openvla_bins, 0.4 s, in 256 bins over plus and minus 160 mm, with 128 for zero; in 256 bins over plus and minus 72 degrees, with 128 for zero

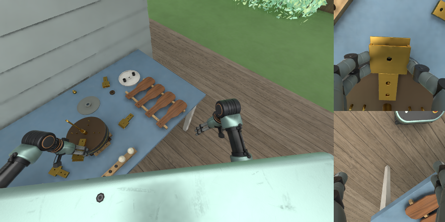R 237 106 714, 0 50 86, -99 9 -5, 126, tips 0 -75 146, 12 74 147, -12 74 147. L -468 221 690, 1 48 88, -100 2 0, 53, tips 0 35 145, 12 -35 146, -12 -35 146. Base. Camera 850, 0 -50 -87

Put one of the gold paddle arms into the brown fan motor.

128 128 128 128 128 128 255 128 128 128 128 128 128 128 128 128 128 128 128 128 128 128 126 128 141 130 128 117 129 128 117 129 128 128 128
